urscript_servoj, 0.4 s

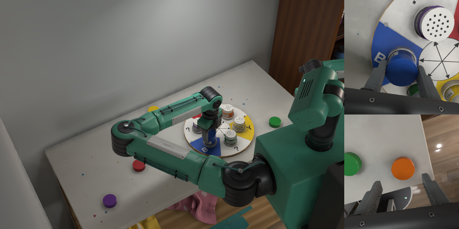R joints 95 64 -101 131 -92 83 -113, 433 -269 78, 0 1 -100, -1 -100 -1, 69. L joints 91 42 -98 120 87 -83 108, 481 147 61, 0 -1 -100, 51 -86 0, 50. Torso joints 573. Base. Camera -598 686 1465, 65 -23 -73, -38 -92 -4
servoj([1.6650, 1.1115, -1.7585, 2.2780, -1.6099, 1.4570, -1.9708]) # right
rq_move(94) # right
servoj([1.5956, 0.7358, -1.7191, 2.0913, 1.5210, -1.4407, 1.8895]) # left
rq_move(139) # left
set_torso([0.573])
set_base([0.000, 0.000, 0.0000])

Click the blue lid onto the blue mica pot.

servoj([1.5973, 0.7366, -1.7179, 2.0923, 1.5234, -1.4426, 1.8894]) # left
rq_move(96) # left
set_base([0.000, 0.000, -0.0004])
